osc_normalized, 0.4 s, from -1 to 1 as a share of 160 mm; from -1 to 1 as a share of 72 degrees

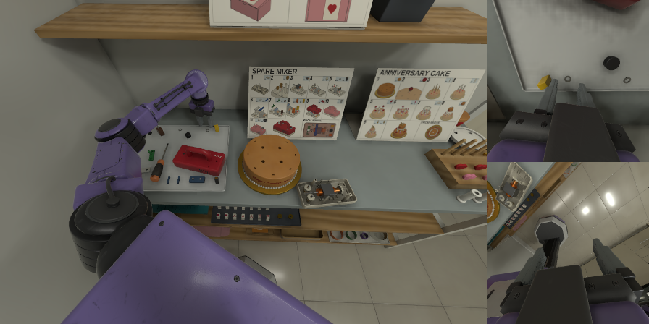R 342 -319 375, 0 0 -100, 0 -100 0, 94. L 554 509 49, 0 0 -100, -33 94 0, 40. Base. Head 31 55. Camera 112 37 625, 49 29 -82, 52 -86 0

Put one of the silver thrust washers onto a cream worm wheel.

[0.000, 0.000, 0.000, 0.000, 0.000, 0.000, -1.00, 0.001, 0.004, -0.017, 0.000, 0.000, 0.000, 0.16, 0.000, 0.000, 0.000, 0.000, 0.000]
